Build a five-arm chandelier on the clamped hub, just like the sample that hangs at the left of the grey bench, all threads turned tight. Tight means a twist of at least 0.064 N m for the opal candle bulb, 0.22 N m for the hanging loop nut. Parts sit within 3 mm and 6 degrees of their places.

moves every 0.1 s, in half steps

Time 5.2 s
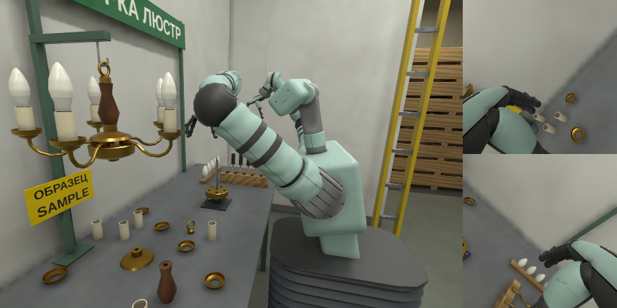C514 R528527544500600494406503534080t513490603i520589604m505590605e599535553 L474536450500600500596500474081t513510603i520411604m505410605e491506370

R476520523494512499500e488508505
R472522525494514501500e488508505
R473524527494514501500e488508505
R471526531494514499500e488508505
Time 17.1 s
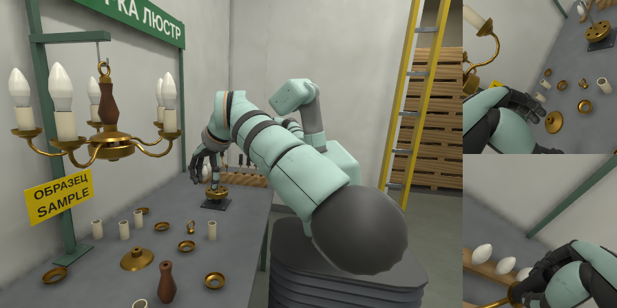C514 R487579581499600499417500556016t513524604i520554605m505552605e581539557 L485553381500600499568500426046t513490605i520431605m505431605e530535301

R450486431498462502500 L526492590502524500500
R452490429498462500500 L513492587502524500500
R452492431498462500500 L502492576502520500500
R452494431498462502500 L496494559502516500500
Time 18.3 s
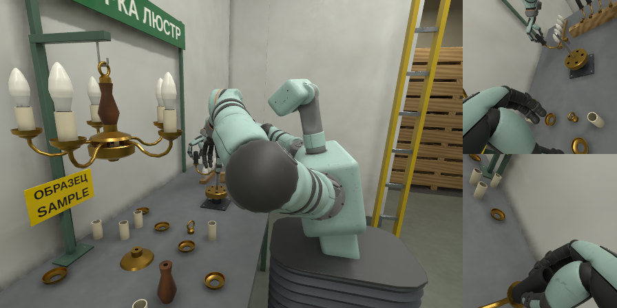C514 R455579534501600495404499472016t513524604i520554605m505552605e549547552 L486551406500600500550500413046t513490605i520431605m505431605e508526315

R462500426498462500500e434510469
R464500423498462502500
R466498421498462502500 L504498500
R468496421498462500500
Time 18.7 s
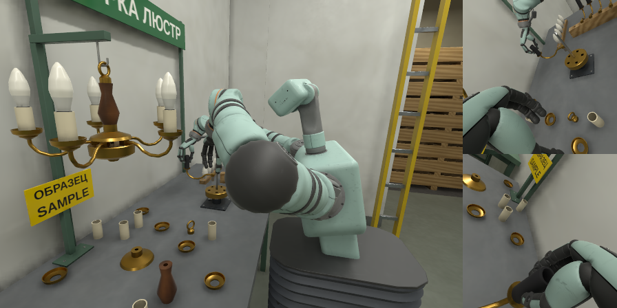C514 R446579518502600494416498446016t512524604i520554605m505552605e535549545 L487551406500600500550500413046t513490605i520431605m505431605e508526315

R473498418498464500500
R483500415498464500500
R495500416500462500500
R504502419500464500500
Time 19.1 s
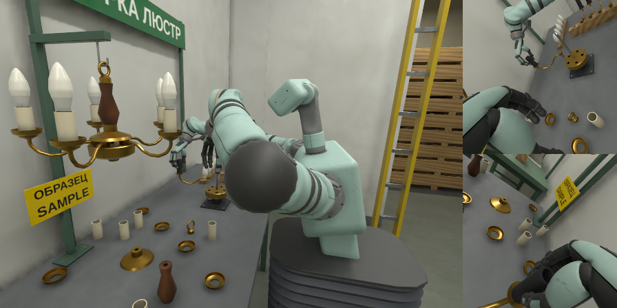C514 R442580500504600494435498424016t512524604i520554605m505552605e524552535 L487552406500600500550500413046t513490605i520431605m505431605e508526315

R513506430498470500500
R518508446498474498500
R519506466498482498500
R514502480500490500500
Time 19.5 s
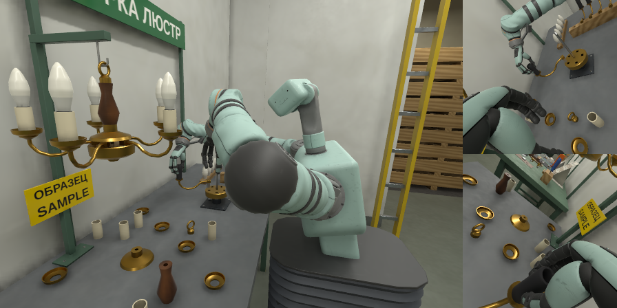C514 R445582487506600494451498413016t512524604i520554605m505552605e520554531 L487552406500600500550500413046t513490605i520431605m505431605e508526315

R507500491500494500500
hold
hold
hold
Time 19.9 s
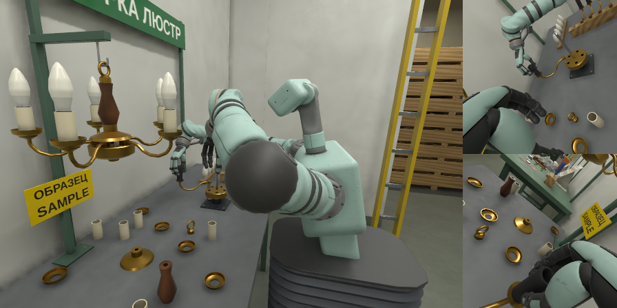C514 R445583486506600494453498412016t512524604i520554605m505552605e519554531 L487552406500600500550500413046t513490605i520431605m505431605e508526315

hold
hold
R504496502
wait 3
R500500500502502496500
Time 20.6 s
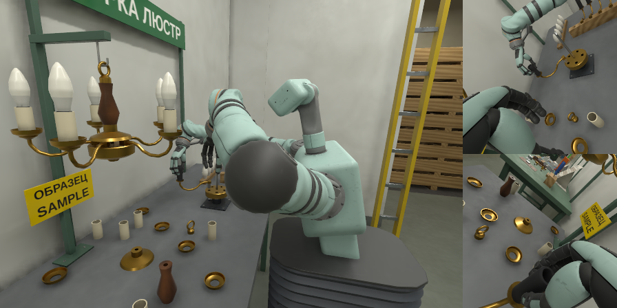C514 R445583486507600494453498412016t512524604i520554605m505552605e520554531 L487552406500600500550500413046t513490605i520431605m505431605e508526315

R498504500501502494500
R500508500
R502514500t503515496i498490497m501494498e498504496
R502518502
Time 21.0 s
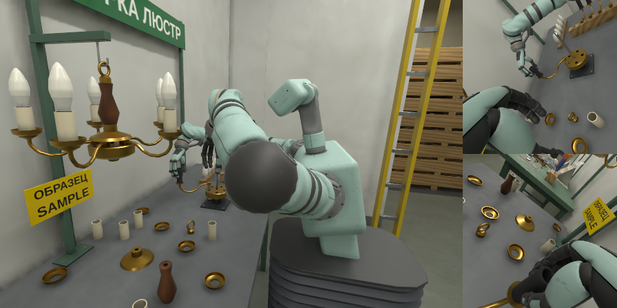C514 R445586486509599494453499412017t513523604i520554605m505552605e519555530 L487552406500600500550500413046t513490605i520431605m505431605e508526315

R504518502
R504510500
hold
hold
hold
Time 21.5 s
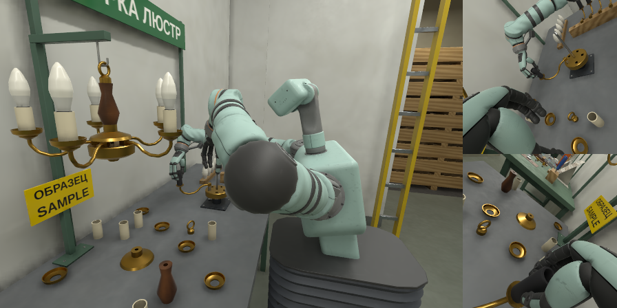C514 R444588486509599494453499412017t513524604i520554606m506553605e519556530 L486552406500600500550500413046t513490605i520431605m505431605e508526315

R504494502
R504492502
R504484502
R504478500
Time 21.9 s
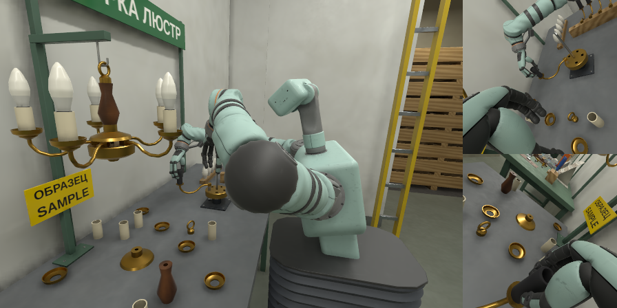C514 R445586487509599494453499412017t513523604i520554606m506552605e519555530 L487552406500600500550500413046t513490605i520431605m505431605e508526315

R504478500
R504480500
R502484500
R502488500
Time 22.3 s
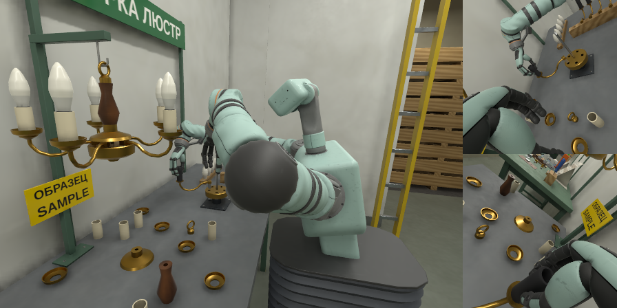C514 R445583486509599494453499412017t514523605i520554606m506552605e519553530 L487552406500600500550500413046t513490605i520431605m505431605e508526315

hold
hold
hold
R502500500502498500500
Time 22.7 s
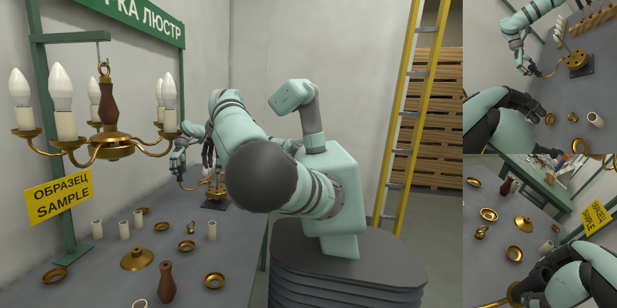C514 R445583486509599494453499412017t514523605i520554606m506552605e519553530 L487552406500600500550500413046t513490605i520431605m505431605e508526315

R502504500502494502500
R502510500
R502514502
R504516502
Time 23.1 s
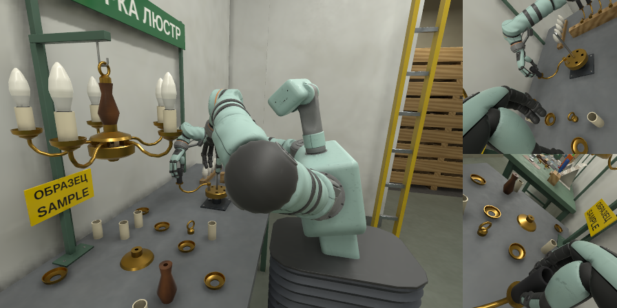C514 R444586487509600495455500411017t514523605i520554606m506552605e518555529 L487552406500600500550500413046t513490605i520431605m505431605e508526315

R504514500
R504508500
hold
hold
hold
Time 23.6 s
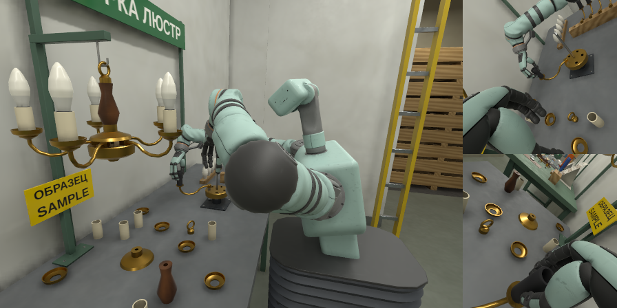C514 R445589486508600495455500411017t514523605i520554606m506552605e518556530 L487552406500600500550500413046t513490605i520431605m505431605e508526315

R502508500
R504518500
R504516502t501516495
R502508502
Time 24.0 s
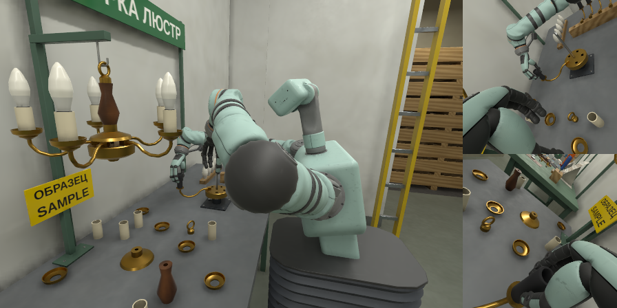C514 R445592487509600495455500411017t514523605i520554606m506552605e519558530 L487552406500600500550500413046t513490605i520431605m505431605e508526315

hold
R504498500
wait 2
Rt501512497i499493498m499496499
Rt500504499i500497499m500499499
Rt500499500i500501500m500501500
Rt500499500i500501500m501501500
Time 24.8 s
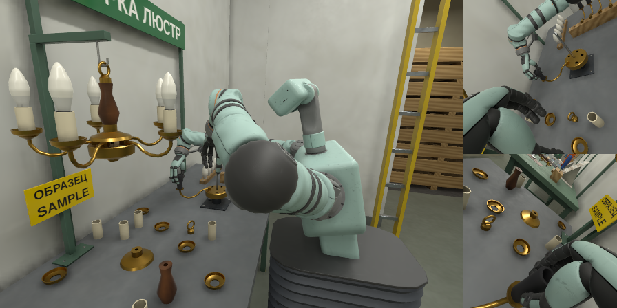C514 R445593487509600495455500411019t513522605i520555606m506553605e519559530 L487552406500600500550500413046t513490605i520431605m505431605e508526315

Rt500498500i499502500m500502500
Rt500498500i500502500m500502500
Rt500494500i500506500m500507500
Rt500493500i500507500m500510500
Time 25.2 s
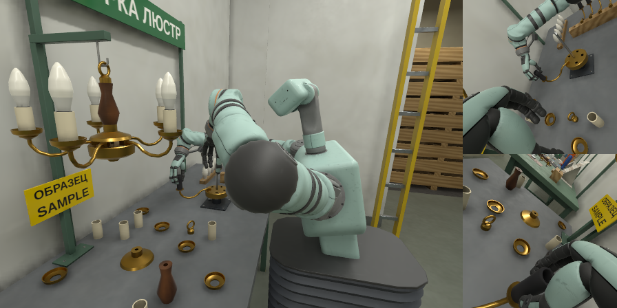C514 R445593487509600495455500411028t513519605i520559606m506558605e519559530 L487552406500600500550500413046t513490605i520431605m505431605e508526315

Rt500495500
Rm500504500
hold
Rm500499500
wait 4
R502494500
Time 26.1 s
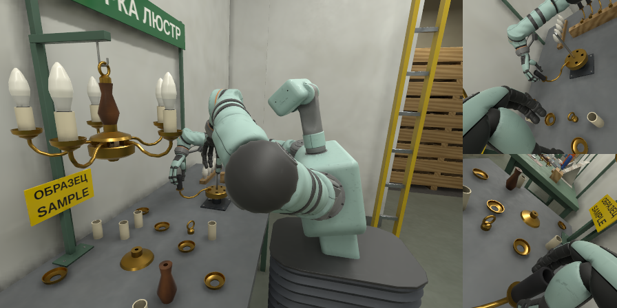C514 R445593487509600495455500411036t513515605i519564606m506564606e519559530 L487552406500600500550500413046t513490605i520431605m505431605e508526315

R502484500
R504470500t500499500i501501500m500501500
R504454500
R504444504500504500500
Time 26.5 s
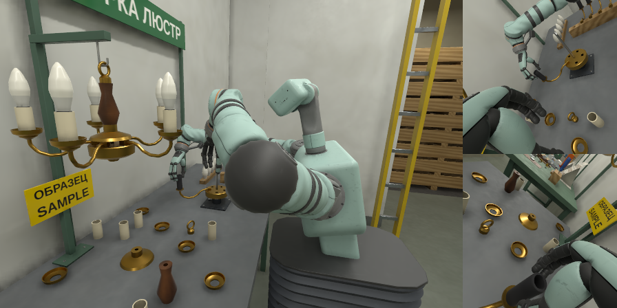C514 R445587486509600495455500411037t513514605i520564606m506564606e518556530 L487552406500600500550500413046t513490605i520431605m505431605e508526315

R514450517500514500500
R523462532500524500500e532474535
R533476547500530502500
R540484556500534502500
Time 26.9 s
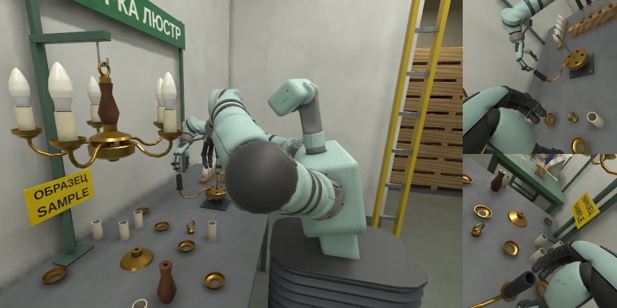C514 R449579493507600495441500419038t513514605i520565606m506565606e526550537 L487552406500600500550500413046t513490605i520431605m505431605e508526315

R542490560500536500500
R541494562500536500500
R541496560500536500500
R541498560502536500500
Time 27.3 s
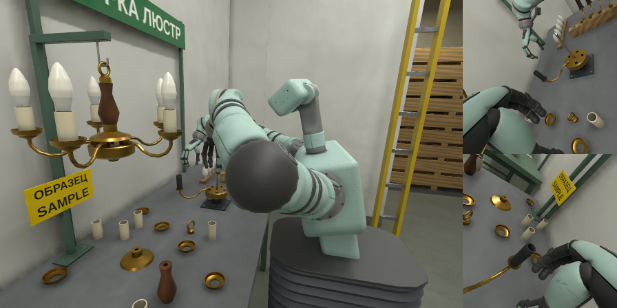C514 R457578506504600493421499439038t513514605i520565606m506565606e541548548 L487552406500600500550500413046t513490605i520431605m505431605e508526315

R542498560502536500500
R542500558502536500500
R540500558502534500500
R540500558500534500500
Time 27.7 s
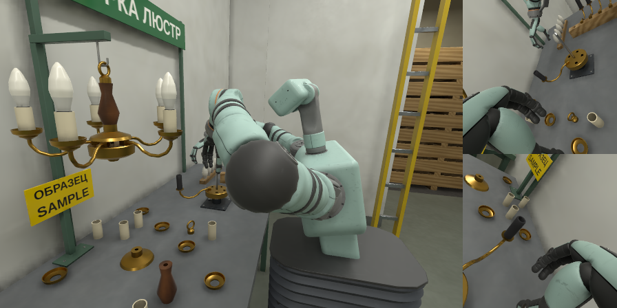C514 R466578520502600494407500463038t513514605i520565606m506565606e555545555 L487551406500600500550500413046t513490605i520431605m505431605e508526315

R542500558500536500500
R542500558502536500500
R542500558502536500500
R542500560502536498500
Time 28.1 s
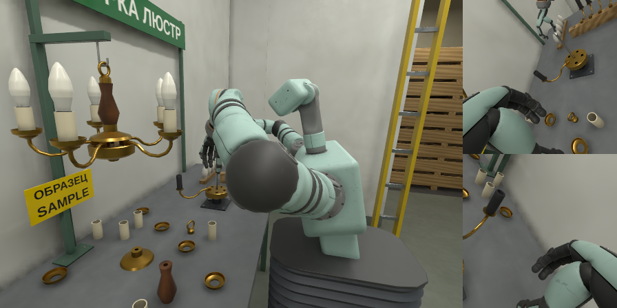C514 R475579533500600494401499490038t513514605i520565606m506565606e569541557 L487551406500600500550500413046t513490605i520431605m505431605e508526315

R540500558502536498500
R540500558502536500500
R542498558502536500500
R542498558502536500500
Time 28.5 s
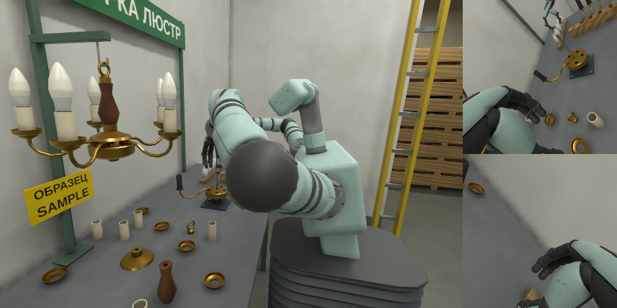C514 R484580546499600495402500518038t513514605i520565606m506565606e581539557 L487552406500600500550500413046t513490605i520431605m505431605e508526315

R542498558502536498500
R542498556502536498500
R540496556502536500500
R540496558502536500500
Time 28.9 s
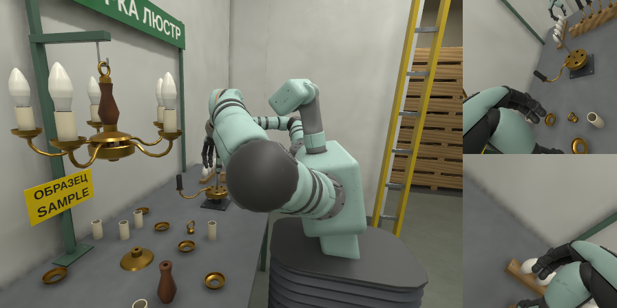C514 R492580559498600496410500544038t513514605i520565606m506565606e589536555 L487551406500600500550500413046t513490605i520431605m505431605e508526315

R542496558502536498500
R542496558502536498500
R540496558502536498500
R540496556502536498500
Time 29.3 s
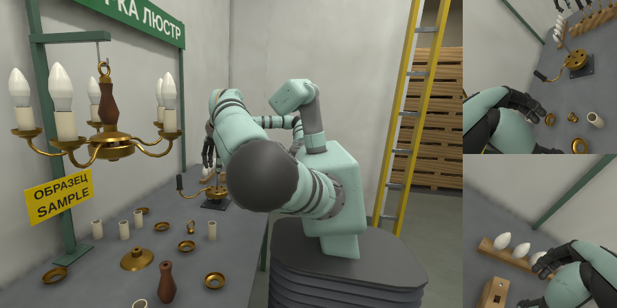C514 R501580573498600497426501567038t513514605i520565606m506565606e594534554 L487551406500600500550500413046t513490605i520431605m505431605e508526315

R540496556502536498500
R540496558504538498500
R541498560504538498500
R538500558502536500500
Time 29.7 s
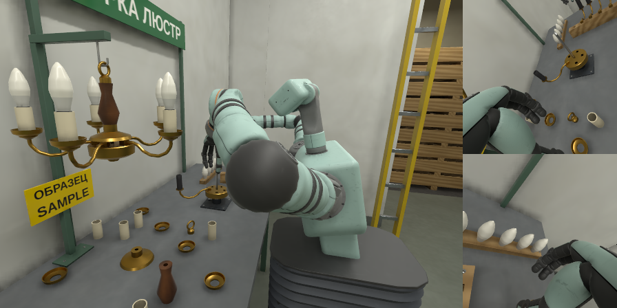C514 R510580586499600499448501585038t513514605i520565606m506565606e597533553 L487551406500600500550500413046t513490605i520431605m505431605e508526315

R536502559502534500500
R534504557502534498500
R529506547502530498500
R524506538502524498500
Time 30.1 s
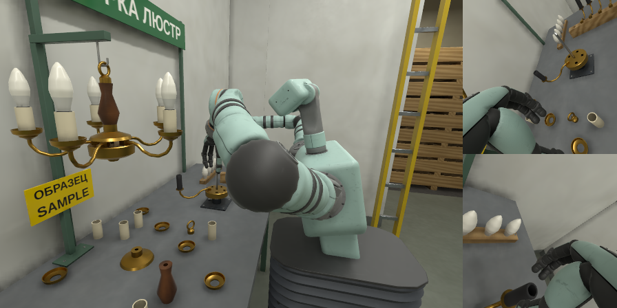C514 R517582598500600499471501596038t513514605i520565606m506565606e596534553 L487551406500600500550500413046t513490605i520431605m505431605e508526315

R517504526502518498500
R510502515502510500500
R505498506500504500500
hold
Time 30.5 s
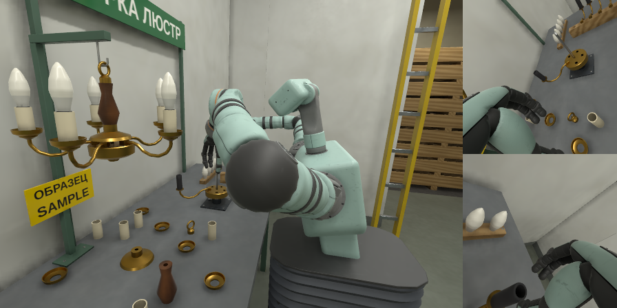C514 R519583603500600499479501598038t513514605i520565606m506565606e595534553 L487551406500600500550500413046t513490605i520431605m505431605e508526315

R502496498
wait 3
R502496496
R499496494
hold
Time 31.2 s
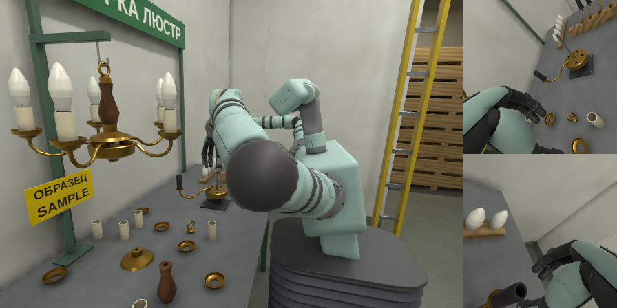C514 R519583602500600499479501598038t513514605i520565606m506565606e595534553 L487551406500600500550500413046t513490605i520431605m505431605e508526315

hold
hold
R502510498
R502526498502500502500
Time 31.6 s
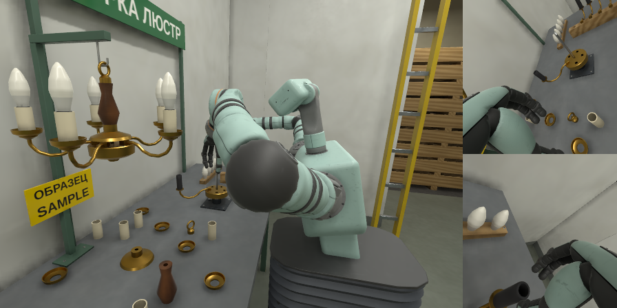C514 R519585602500600500479500598038t513514605i520565606m506565606e595534554 L487551406500600500550500413046t513490605i520431605m505431605e508526315

R502542498
R502552498
R502546498
R502534498
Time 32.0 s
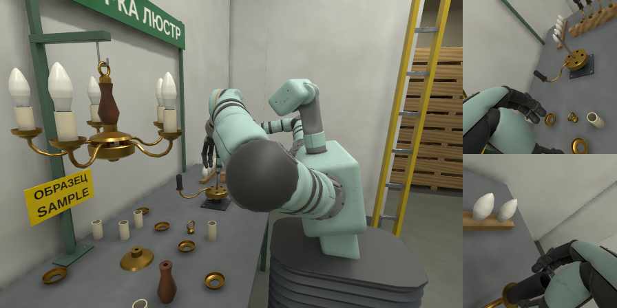C514 R519596602500600500479500598038t513514605i520565606m506565606e594536554 L487551406500600500550500413046t513490605i520431605m505431605e508526315

R502516498
hold
hold
Rt500503500i500495500m500497500
Rt500505500i500493500m500494500
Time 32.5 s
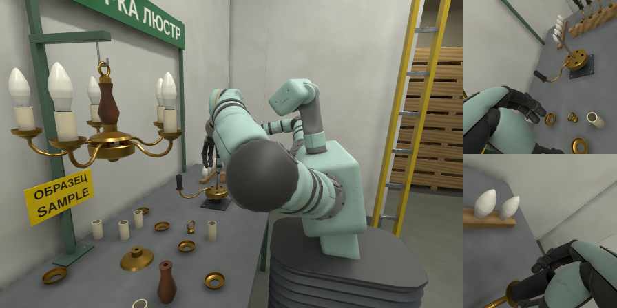C514 R519597602500600500479500598035t513515605i520562606m506563606e594536554 L487551406500600500550500413046t513490605i520431605m505431605e508526315

Rt500505500
Rt500505500i500493500m500494500
Rt500505500i500493500m500494500
Ri500493500m500494500
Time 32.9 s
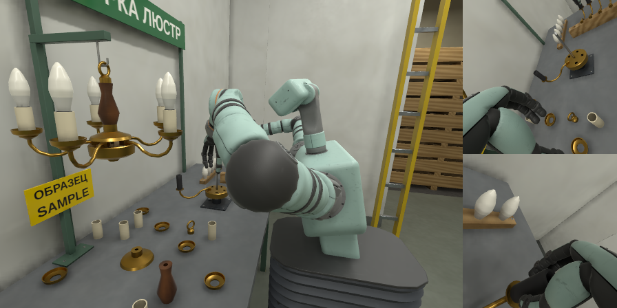C514 R519597602500600500479500598021t513521605i521554606m506556606e594536554 L487551406500600500550500413046t513490605i520431605m505431605e508526315

Rt500505500i499492500m500494500
Rt500500499i499498499
Rt500506498i499495498m499497498
Rt501513496i499493497m499495497
Rt502518495i498491497m499493496
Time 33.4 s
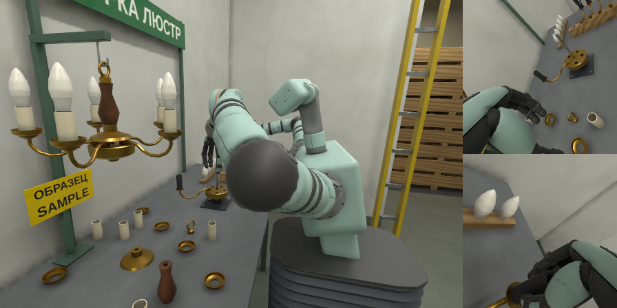C514 R519597602500600500479500598018t513522604i520551606m505553605e594536554 L487551406500600500550500413046t513490605i520431605m505431605e508526315

R502492498i498491497
R502484498
R502476498
R504468500m500494498
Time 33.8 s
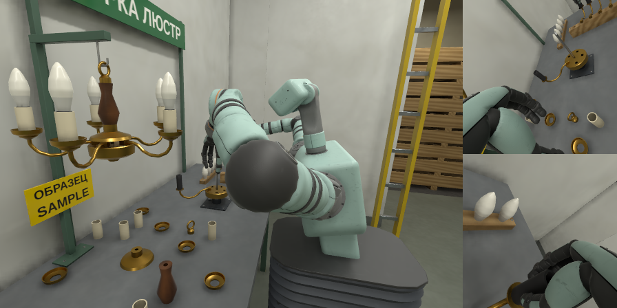C514 R519595602500600500479500598017t513522604i520551606m505552605e594536554 L487551406500600500550500413046t513490605i520431605m505431605e508526315

R504464500
R502462498
R500464498
R500470498
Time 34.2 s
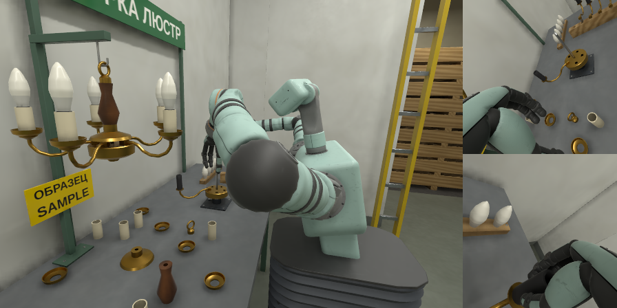C514 R519588602500600500479500598017t513522604i520551606m505552605e595534554 L487551406500600500550500413046t513490605i520431605m505431605e508526315

R502482498
hold
hold
R493492489500496500500
